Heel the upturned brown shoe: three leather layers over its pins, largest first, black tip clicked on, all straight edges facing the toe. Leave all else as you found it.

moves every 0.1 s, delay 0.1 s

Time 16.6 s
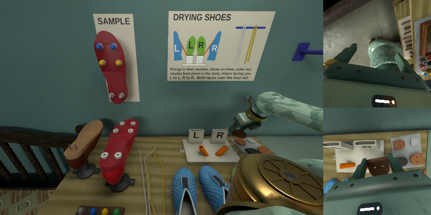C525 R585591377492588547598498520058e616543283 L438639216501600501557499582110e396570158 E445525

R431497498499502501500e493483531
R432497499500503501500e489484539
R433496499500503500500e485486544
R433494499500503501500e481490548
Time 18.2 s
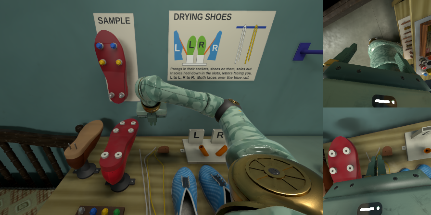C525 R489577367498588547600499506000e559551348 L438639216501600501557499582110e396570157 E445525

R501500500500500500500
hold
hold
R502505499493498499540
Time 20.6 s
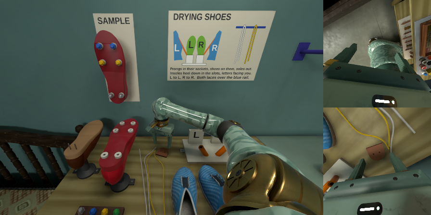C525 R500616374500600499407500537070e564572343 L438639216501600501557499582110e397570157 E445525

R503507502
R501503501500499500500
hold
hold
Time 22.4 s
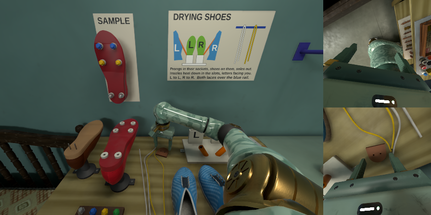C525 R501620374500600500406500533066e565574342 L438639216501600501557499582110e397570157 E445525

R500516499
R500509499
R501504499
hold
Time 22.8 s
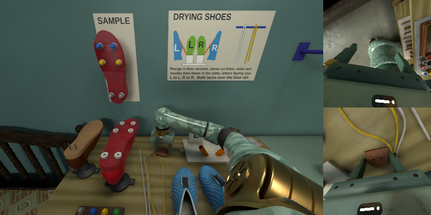C525 R501626373500600500406500533066e565577340 L438639216501600500557499582110e397570157 E445525

hold
R500500500500500500460
R500500500500500500460
R501500500500500499490
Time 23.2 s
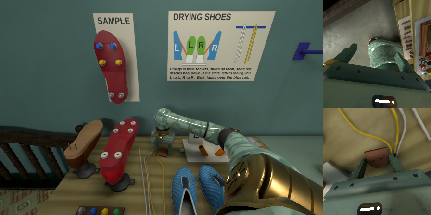C525 R501627373500600500406500533058e565577340 L438639216501600501557499582110e397570157 E445525

R501500500500500499490
R500500500500500500490
hold
hold
hold
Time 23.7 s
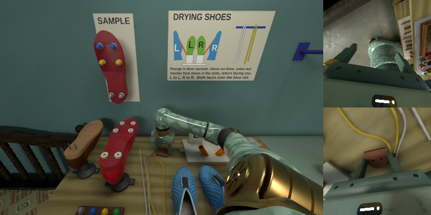C525 R501627374500600500406500533058e565577340 L438639216501600501557499582110e397570157 E445525

hold
R501493500
R501484500500501500500
R500470499500504500500
R500457499500508500500
R501447500500516500500
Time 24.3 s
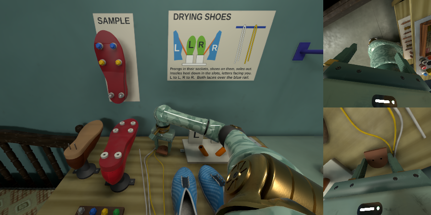C525 R501618373500600500407500537058e566570343 L438639216501600500557499582110e396570157 E445525

R500444499500525500500
R497442498500534500500
R492444497500540500500
R481449493500544501500
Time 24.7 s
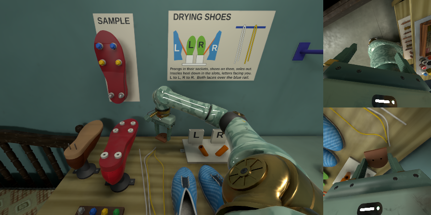C525 R500595373500600500428500569058e563558346 L438639216501600500557499582110e396570157 E445525

R469456489500545501500
R457467485500545500500e462478511
R450478483500545500500e459473509
R448488482500545501500e459476506
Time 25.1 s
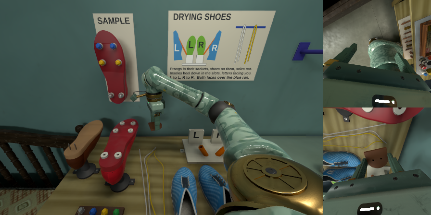C525 R486579368501600499483501598058e549549350 L438639216501600500557499582110e396570157 E445525

R446493481501545501500e457481503
R446496481501545501500
R445496481501545501500
R445496481501545501500
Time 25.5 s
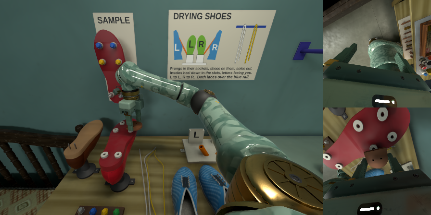C525 R467576361501600500538500593058e535543351 L438639215501600500557499582110e397570157 E445525

R444497480501545501500
R444497480501545502500
R444497480501544502500e448492481
R445497480500539501500
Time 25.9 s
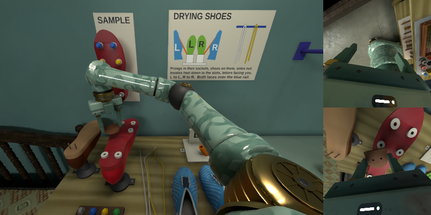C525 R442575352501600500589499545058e509535344 L438639215501600500557499582110e397570157 E445525

R445499480500532501500
R449501482501523501500
R456503484501514502500
R467505488500507502500
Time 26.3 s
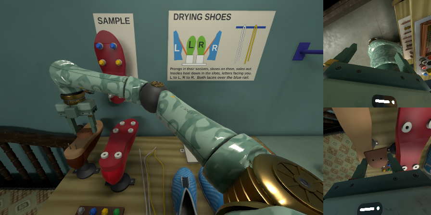C525 R423574345502600500600498508058e493533334 L438639216501600500557499582110e397570157 E445525

R478507492
R488508496
R495506498
R499502499500500500500
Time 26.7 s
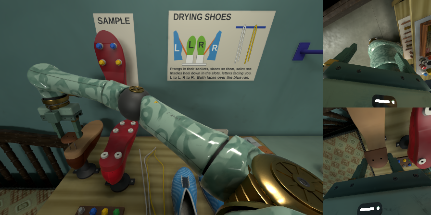C525 R412577342500600500600500501058e482534325 L438639216501600500557499582110e397570157 E445525

hold
hold
hold
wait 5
R502501496
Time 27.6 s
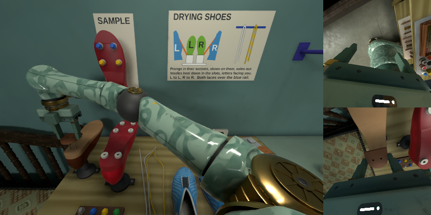C525 R412577341500600500600500501058e482534325 L438639216501600501557499582110e397570157 E445525

R504503493
R504504493
R503503495
hold
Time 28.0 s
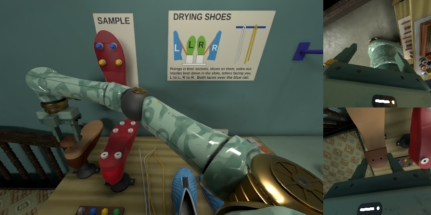C525 R413579339500600500600500501058e484535327 L438639216501600501557499582110e397570157 E445525

R501500499500499500500
hold
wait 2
R501500500
R501501500
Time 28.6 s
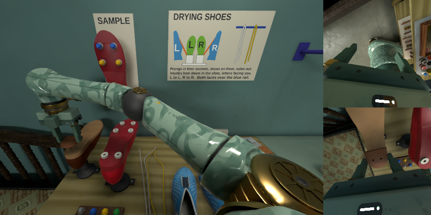C525 R413579339500600500600500502058e484535328 L438639216501600501557499582110e397570157 E445525

hold
R500501500
R500503500
R500504499
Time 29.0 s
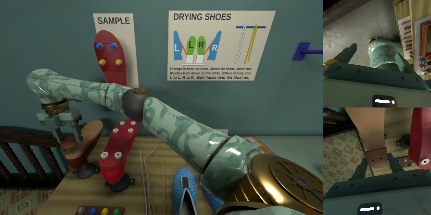C525 R413580339500600500600500502058e484536328 L438639216501600501557499582110e397570157 E445525

R501505499
R501505500
R501505500
R500505500
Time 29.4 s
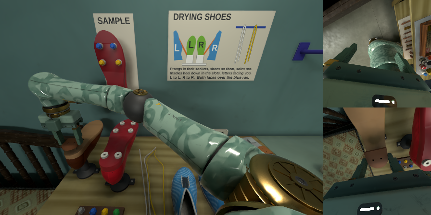C525 R413582339500600500600500502058e484537328 L438639216501600501557499582110e397570157 E445525

R500505499
R500505499
R501505500
R501505500
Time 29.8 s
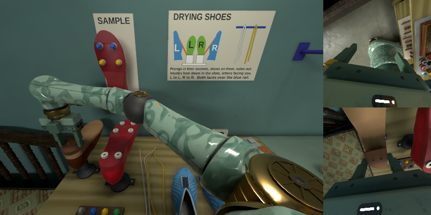C525 R413585339500600500600500502058e485538329 L438639216501600501557499582110e397570157 E445525

R501505500
R501505500
R501505500
R500504500
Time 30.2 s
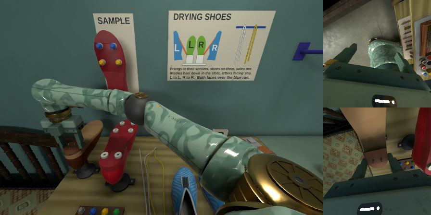C525 R413587339500600500600500502058e485539329 L438639216501600501557499582110e397570157 E445525

R500502499
hold
R501501500
hold
R501501500500500500513
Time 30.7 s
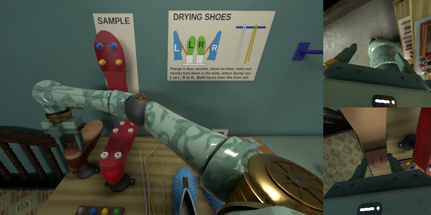C525 R413588339500600500600500502058e485540330 L438639216501600501557499582110e397570157 E445525

R501500500
R501499500
hold
R500498499
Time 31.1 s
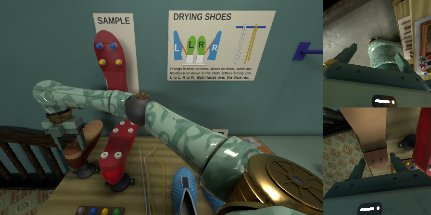C525 R413588339500600499600500502071e485540330 L438639216501600501557499582110e397570157 E445525

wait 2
R501499500
hold
R501498500
R500493500
R501486500
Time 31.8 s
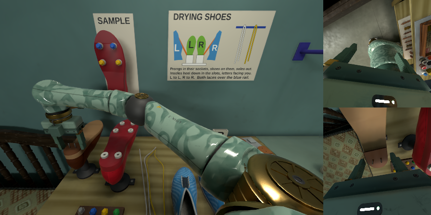C525 R413587339500600500600500502071e485539329 L438639216501600501557499582110e397570157 E445525

R504474500
R510466500500500500493
R525471502
R542482505
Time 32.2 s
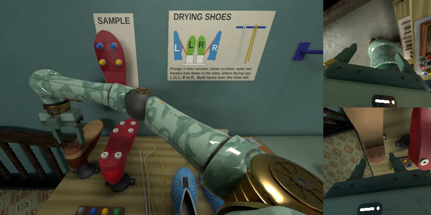C525 R415578339500600500600500502064e486535330 L438639216501600501557499582110e397570157 E445525

R556493512
R561498518
R562500524
R560499528
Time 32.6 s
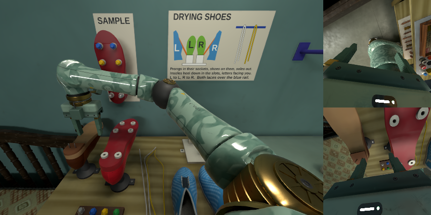C525 R438574345499600500600501502064e513533345 L438639216501600501557499582110e396570157 E445525

R561499530
R561500530
R561502528
R562504526
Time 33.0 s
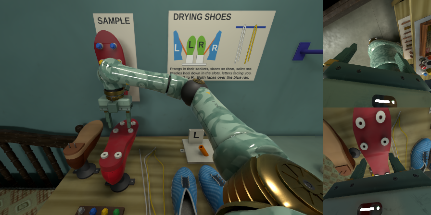C525 R459573356499600500600501502064e531534349 L438639216501600501557499582110e397570157 E445525

R563508522
R563511518
R564515515
R564517512
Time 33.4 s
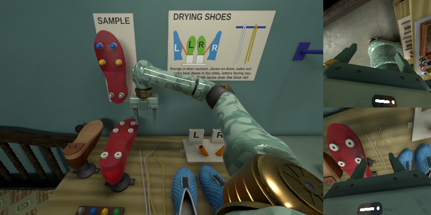C525 R484576366499600500600501502064e554539349 L438639216501600501557499582110e397570157 E445525

R564517510
R565517510
R565515509
R565513507500502499500
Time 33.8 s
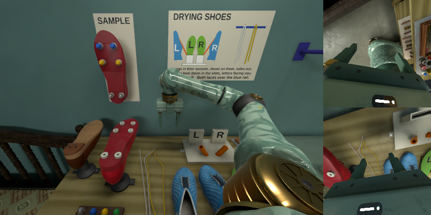C525 R514584371499600500600501502064e580547339 L438639216501600501557499582110e397570157 E445525

R565512505499507499500
R566511505499513499500
R565508504500521499500e532509468
R565506503500528499500e528508469
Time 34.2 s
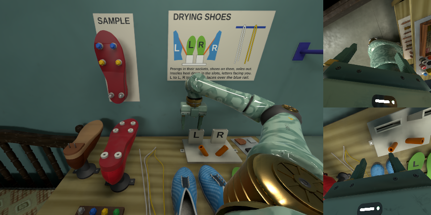C525 R541589374500600499599500489064e596551326 L438639216501600501557499582110e396570157 E445525

R565505502500532499500e526507467
R566504501500533500500e522505469
R566503500500533499500e518503472
R566502500500533499500e515500475
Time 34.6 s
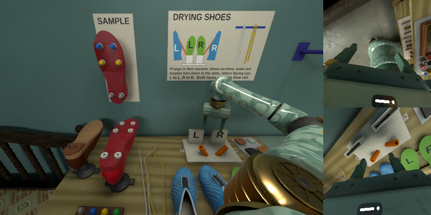C525 R564590375500600500588500452064e603553316 L438639216501600500557499582110e396570157 E445525

R566503500500533499500e512500478
R565504500500533499500e509500482
R565506500500533499500e507500485
R564510499501533499500e505502489
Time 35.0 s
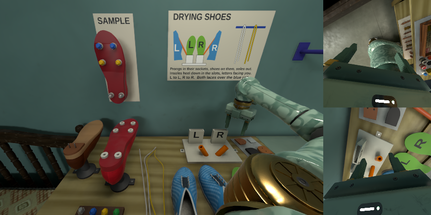C525 R592592376500600499556499417064e609553307 L438639216501600501557499582110e396570157 E445525

R564516497501530499500e503507493
R561520496500524499500e499513497
R558525494500516500500
R551529494500508500500
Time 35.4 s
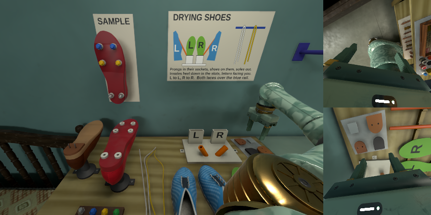C525 R618598375500600499516499401064e610556304 L438639216501600501557499582110e396570157 E445525

R541531496
R530530500
R517526504
R506520506
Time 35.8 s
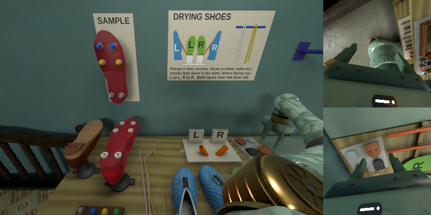C525 R637610373499600499509499400064e607561308 L438639216501600501557499582110e396570157 E445525

R501512505
R500506504
hold
hold
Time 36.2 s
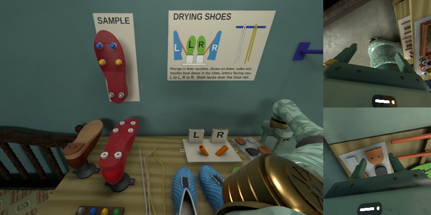C525 R638616375500600499509499400064e605562311 L438639216501600501557499582110e396570157 E445525

hold
hold
R499503501500499500500
R499508503500497499500
R499513503500495499500
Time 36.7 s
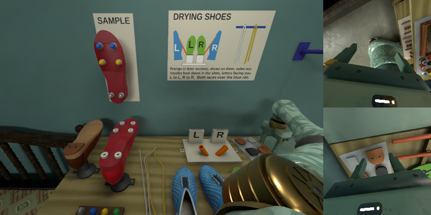C525 R638617375500600500510500400064e605563311 L438639216501600501557499582110e396570157 E445525

R499515502501495500500
R499512501
R500507500
R500503500
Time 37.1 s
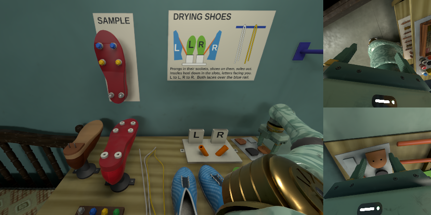C525 R638622376501600500516500401064e604565312 L438639216501600501557499582110e396570157 E445525

hold
hold
R500499500500500500460
R500499500500500500460
